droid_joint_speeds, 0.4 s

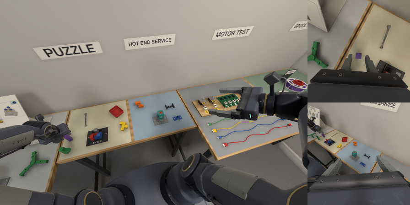R joints 53 -30 -11 114 43 88 68, 258 -341 345, 71 47 -52, 61 -79 12, 110. L joints 23 15 0 117 131 -22 38, 441 392 75, 37 16 -92, 38 -92 0, 39. Torso joints 500. Base. Camera 46 -20 671, 63 -18 -76, -27 -96 0

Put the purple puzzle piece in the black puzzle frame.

[0.00, 0.00, 0.00, 0.00, 0.00, 0.00, 0.00, 0.00, -0.02, 0.12, -0.06, -0.04, -0.10, 0.09, 0.09, 0.64, 0.000, 0.000, 0.000, 0.000]
